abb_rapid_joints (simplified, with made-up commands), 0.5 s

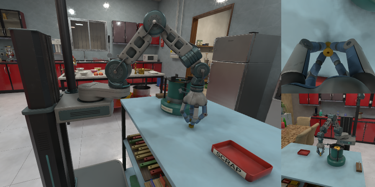R joints 34 -7 31 107 0 42 5, 542 -266 45, 0 0 -100, 85 -52 0, 21, tips 0 -20 157, 20 0 157, 0 20 157, -20 0 157. Torso joints 579. Base. Camera 72 -758 374, 33 90 -29, 94 -34 2
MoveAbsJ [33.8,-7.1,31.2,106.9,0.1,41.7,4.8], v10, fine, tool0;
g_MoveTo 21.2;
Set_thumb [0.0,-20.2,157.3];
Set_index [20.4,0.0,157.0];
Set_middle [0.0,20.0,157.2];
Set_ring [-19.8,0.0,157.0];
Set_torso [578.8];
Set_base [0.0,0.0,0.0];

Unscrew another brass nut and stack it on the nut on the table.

MoveAbsJ [33.7,-7.0,33.6,107.1,0.1,39.2,4.8], v40, fine, tool0;
g_MoveTo 20.6;
Set_thumb [0.0,-20.7,157.3];
Set_index [22.0,0.0,157.0];
Set_middle [0.0,21.0,156.9];
Set_ring [-20.9,0.0,156.9];
